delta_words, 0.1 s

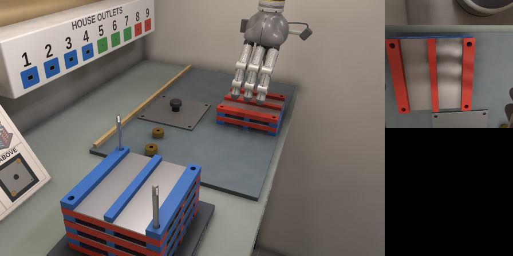R 184 332 801, -2 100 -5, -42 -5 -91, 152, tips 0 -102 170, 30 99 173, 0 99 173, -30 98 174. Base. Camera 462, 2 51 86, 100 -4 0

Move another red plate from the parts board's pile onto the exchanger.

R right 11 down 16 away 16 tipaway 1 ccw 4t500500500i500500499m500500500r500500500 B500500500
